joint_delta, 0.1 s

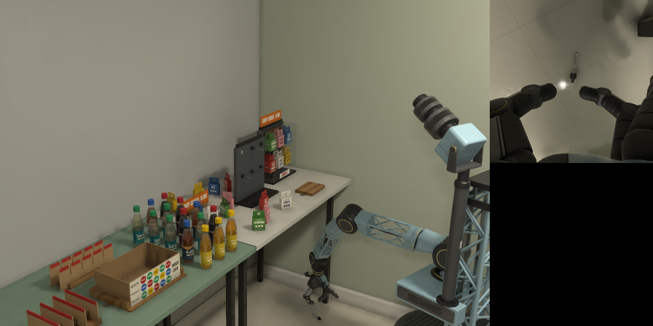R joints -14 82 -21 70 38 36 75, 828 22 109, -1 0 -100, -11 -99 0, 35, tips 0 -36 159, 30 125 157, 0 23 160, -30 124 157. Torso joints 73. Base. Camera -1148 2176 1901, 73 -60 -31, -63 -77 0

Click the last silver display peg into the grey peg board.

R502500503501502496497490t500507499i500500500m500497500r500500500 B500500500
